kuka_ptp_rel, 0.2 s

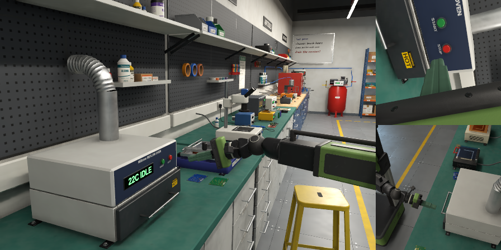R joints -70 99 55 -30 33, 235 826 145, -9 95 -28, 0 29 96, 0. Torso joints 616. Camera -769 387 481, 90 41 -18, 41 -91 0

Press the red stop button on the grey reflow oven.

PTP_REL {A1 -1.46, A2 27.5, A3 -2.24, A4 0.95, A5 2.40}
GRIP(0.4)
SET_torso({t1 0.9})
